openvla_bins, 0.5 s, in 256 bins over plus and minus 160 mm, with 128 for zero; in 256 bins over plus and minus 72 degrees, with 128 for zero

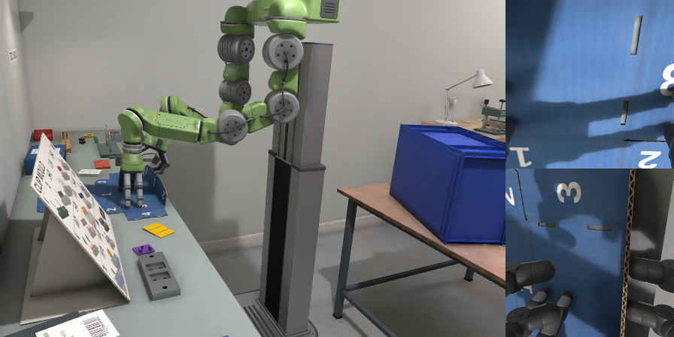R -394 9 1445, -41 91 9, 80 32 51, 51, tips 18 -32 131, 18 35 131, -18 34 131, -18 -32 131. L -403 90 1308, -13 96 25, 43 28 -86, 126, tips 19 75 146, 18 -75 146, -18 -74 147, -18 74 147. Base. Camera 505, 5 -95 -29

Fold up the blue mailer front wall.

98 140 117 127 129 123 68 128 128 128 128 126 127 128 127 128 128 128 128 128 128 128 128 128 128 239 127 128 129 128 130 128 128 128 128 128 128 128 128 128 128
